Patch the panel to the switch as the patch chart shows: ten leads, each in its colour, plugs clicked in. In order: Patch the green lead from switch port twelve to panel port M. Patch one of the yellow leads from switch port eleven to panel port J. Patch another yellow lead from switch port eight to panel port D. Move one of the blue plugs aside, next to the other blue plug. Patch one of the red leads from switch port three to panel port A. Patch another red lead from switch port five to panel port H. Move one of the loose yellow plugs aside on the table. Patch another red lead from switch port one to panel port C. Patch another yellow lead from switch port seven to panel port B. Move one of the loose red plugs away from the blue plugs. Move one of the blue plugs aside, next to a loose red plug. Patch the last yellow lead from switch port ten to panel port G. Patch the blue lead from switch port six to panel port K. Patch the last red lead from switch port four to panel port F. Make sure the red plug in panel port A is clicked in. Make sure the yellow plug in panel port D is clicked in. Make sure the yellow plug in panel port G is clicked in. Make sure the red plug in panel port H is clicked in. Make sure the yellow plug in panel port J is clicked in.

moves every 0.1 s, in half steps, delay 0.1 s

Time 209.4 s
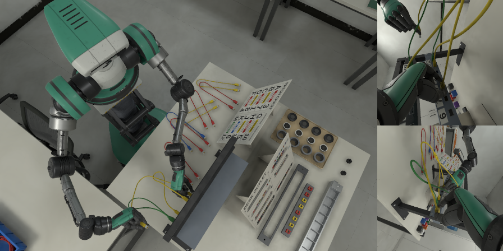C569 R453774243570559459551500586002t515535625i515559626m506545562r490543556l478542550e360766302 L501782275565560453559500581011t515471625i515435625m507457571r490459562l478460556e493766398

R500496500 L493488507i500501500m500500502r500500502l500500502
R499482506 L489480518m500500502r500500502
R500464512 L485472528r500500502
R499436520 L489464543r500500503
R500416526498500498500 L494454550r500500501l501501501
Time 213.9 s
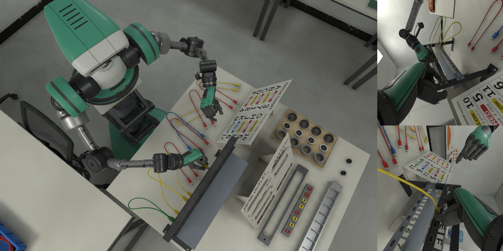C569 R518759302564566461555497584002t516536624i516560626m506546562r490543556l478542550e403763310 L534751357562559448564500577015t515475625i515432625m506457574r490460566l479461559e508767466

R505500495
R505500495t500511497i501487496
Rt500513496i501485495
Rt500515495i502483494
Rt501516494i503482493
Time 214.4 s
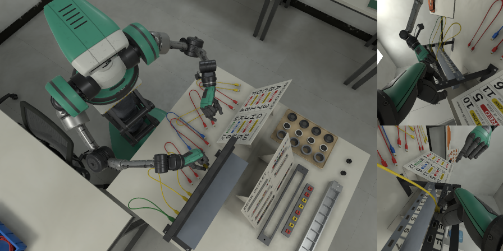C569 R519759301564566461554497584002t516536624i515559626m506545562r490543556l478542550e404763310 L534750357562559448564500577015t515475625i515432625m506457574r490460566l479461559e508767466

Rt501518493i504480492
Rt501519493i504479492
hold
hold
hold
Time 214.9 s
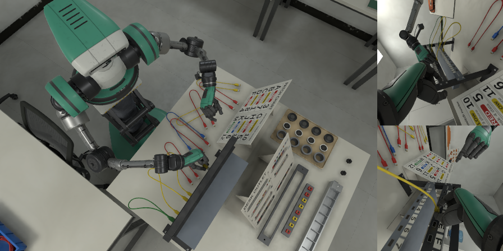C569 R519759301564566461555497584001t516536624i518559626m506545562r490543556l478542550e404763310 L534751357562559448564500577015t515475625i515432625m506457574r490460566l479461559e508767466

R505504493t501523491i501476490m500500501l500500501
R508504489t503533484i504466482
R511504486t503535482i504464480
R515506484
R515504480l501500500
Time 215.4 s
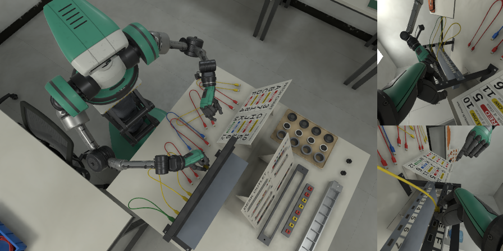C569 R520759300564567462554496584000t516537624i517559626m506545563r490543556l478542551e405762310 L534750357562559448564500577015t515475625i515432625m506457574r490460566l479461559e508767466

R516504478
R516506476
R516506474
Rt503533483i507463479
hold
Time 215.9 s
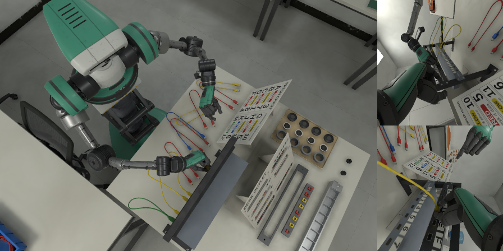C569 R521759300564567462553496584000t517538624i517559626m506546563r490543556l478542551e407761310 L533750358562559448564500577015t515475625i515432625m506457574r490460566l479461559e508767466

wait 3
R516508474
R516508474500504498500
hold
hold
R511506484
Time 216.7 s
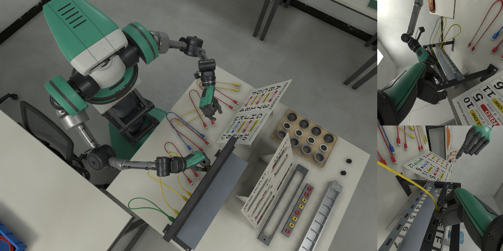C569 R521759300564567463553496584000t518538624i517559626m506546563r490543556l478542551e407761310 L533750358562559448564500577015t515475625i515432625m506457574r490460566l479461559e508767466

R506502491t501525489i504470486
R503500496t500509497i501489497
R500500498t500499500i500501500
R500500498i500501500
R500500498t500499500i500502500
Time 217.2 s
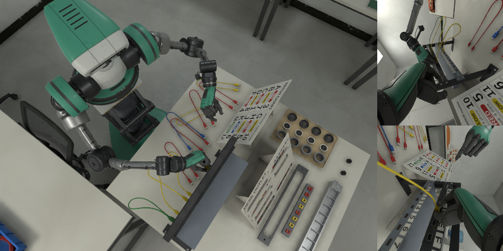C569 R521759300564567462554496584003t517536624i517561627m506546563r490543556l478542551e406762310 L534751357562559448564500577015t515475625i515432625m506457574r490460566l479461559e508767466

Rt500498500i500502500
R500498500t500494500i499505499m500500502r500499501l500499501
R495494503t498493500r500500503l500500503 L502506500
R489488508t498496500i498501499m500497505r500498505l500499503 L504516501
R479478519t498494500i499504499m500499504r500499503 L508532503500502500500
R475472530498498500500i499503500m500497505r500497504l501498504 L509544506
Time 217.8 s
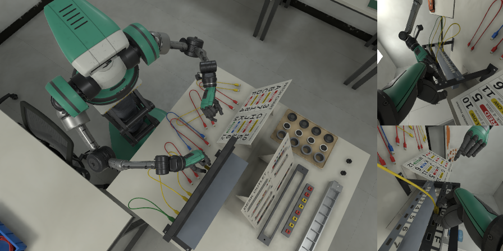C569 R520758300564566461555496584011t516529624i516566626m506545566r490543559l478541553e405762310 L534752357562559448564500577015t515475625i515432625m506457574r490460566l479461559e508767466

R486476546496496497500i500502500m500498504r500498504 L511558506500504500500
R504490561495494495500m500499504l500500502 L513566506502504502500
R523506579493490493500r500500502l500500502 L513572506
R534520587489488492500r500500502 L513570506
R531538580489490490500m500501501 L512568504500502500500
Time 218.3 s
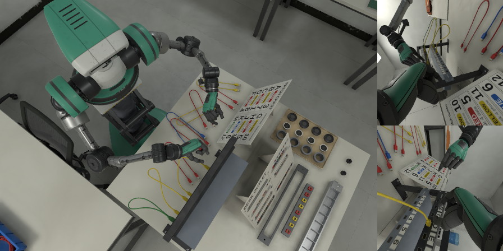C569 R519754313568563462551497586015t515525624i515569626m506542572r490540564l478540557e404764311 L537766358560560447566500575015t515475625i515432625m506457574r490460566l479461559e503771471

R520554564491494490500m500501501l501500501 L510564504
R504578537493498491500m500501501 L508556503
R493592517495500493500m500501501 L504544503
R487596504497502493500 L504528503
R486586502497502493500 L502514500
